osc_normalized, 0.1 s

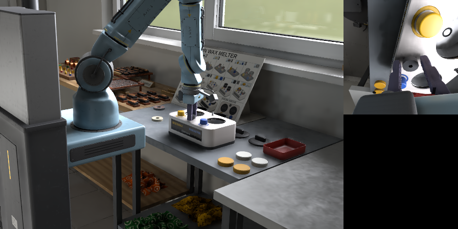R 390 -89 97, 0 0 -100, 89 46 0, 34. Base. Camera -598 -1191 556, 61 74 -29, 78 -63 2

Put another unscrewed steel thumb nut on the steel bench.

[-0.003, 0.019, 0.000, 0.001, 0.000, -0.356, 0.05, 0.000, 0.000, 0.000]
